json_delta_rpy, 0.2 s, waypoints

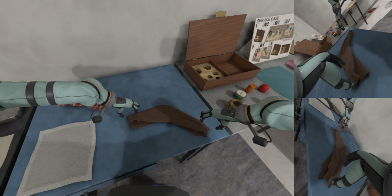R 413 -251 854, 3 4 -100, 56 83 5, 49, tips 12 8 105, 18 71 105, 3 70 106. L 452 95 854, 2 -5 -100, -36 93 -5, 49, tips 12 -9 104, 18 -71 105, 3 -71 105. Base. Head 2 38. Camera 190 2 1284, 64 3 -77, 3 -100 -1

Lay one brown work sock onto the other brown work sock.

{"right": {"position": {"x": 1.8, "y": 1.7, "z": -27.4}, "thumb": {"thumb_x": 0.1, "thumb_y": 0.3, "thumb_z": 0.0}, "index": {"index_x": -0.1, "index_y": -0.7, "index_z": 0.0}, "middle": {"middle_x": 0.0, "middle_y": 0.2, "middle_z": 0.0}}, "left": {"position": {"x": 5.0, "y": -2.1, "z": -28.3}, "grip": 0.62, "thumb": {"thumb_x": 0.1, "thumb_y": 0.3, "thumb_z": 0.0}, "index": {"index_x": 0.0, "index_y": -0.2, "index_z": 0.0}, "middle": {"middle_x": 0.0, "middle_y": -0.2, "middle_z": 0.0}}, "base": {"forward": 0.2, "left": -0.1, "turn_left": 0.0}, "head": {"pan": -0.1, "tilt": -0.1}}
